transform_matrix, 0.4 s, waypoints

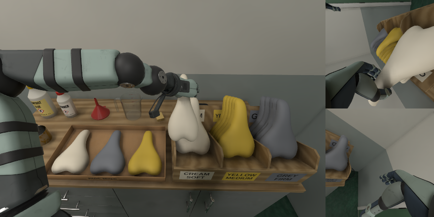R 446 -410 1341, 1 -1 -100, 91 -42 1, 81, tips 13 -10 103, 18 89 104, 3 90 105, -11 90 102. L 558 131 1241, 71 27 -65, -35 94 0, 34, tips 13 -16 104, 18 -63 105, 4 -62 105, -10 -60 102. Base. Head 23 41. Camera 131 33 1548, 69 29 -66, 39 -92 0
right matrix: 0.417 0.909 0.006 0.446 0.909 -0.417 -0.011 -0.410 -0.008 0.010 -1.000 1.341; gripper: 0.081; thumb: 0.013 -0.010 0.103; index: 0.018 0.089 0.104; middle: 0.003 0.090 0.105; ring: -0.011 0.090 0.102
left matrix: -0.609 -0.351 0.711 0.558 -0.225 0.936 0.270 0.131 -0.760 0.004 -0.650 1.241; gripper: 0.034; thumb: 0.013 -0.016 0.104; index: 0.018 -0.063 0.105; middle: 0.004 -0.062 0.105; ring: -0.010 -0.060 0.102
base: 0.000 0.000 0.000
head: 0.400 0.716

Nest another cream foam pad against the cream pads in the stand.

right matrix: 0.417 0.909 0.005 0.446 0.909 -0.417 -0.009 -0.412 -0.006 0.009 -1.000 1.341
left matrix: -0.471 -0.346 0.811 0.579 -0.167 0.938 0.304 0.071 -0.866 0.008 -0.500 1.241; gripper: 0.017; thumb: 0.014 -0.038 0.099; index: 0.017 -0.050 0.103; middle: 0.004 -0.054 0.103; ring: -0.010 -0.058 0.101
